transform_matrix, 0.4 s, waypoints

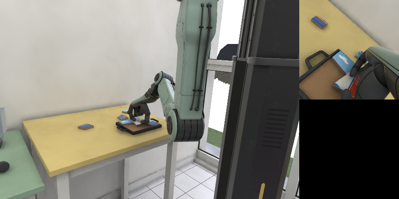R 301 -338 781, 1 4 -100, 87 -49 -1, 22, tips 23 27 129, 23 83 130, 8 54 76, -13 52 67. Camera 94 597 1138, 16 -96 -24, -98 -17 4
matrix: 0.489 0.872 0.010 0.301 0.871 -0.489 0.039 -0.338 0.039 -0.011 -0.999 0.781; gripper: 0.022; thumb: 0.023 0.027 0.129; index: 0.023 0.083 0.130; middle: 0.008 0.054 0.076; ring: -0.013 0.052 0.067

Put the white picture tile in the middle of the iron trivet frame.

matrix: 0.489 0.872 0.008 0.301 0.871 -0.489 0.040 -0.339 0.039 -0.012 -0.999 0.787; gripper: 0.026; thumb: 0.023 0.026 0.129; index: 0.021 0.088 0.131; middle: 0.008 0.053 0.076; ring: -0.013 0.051 0.068
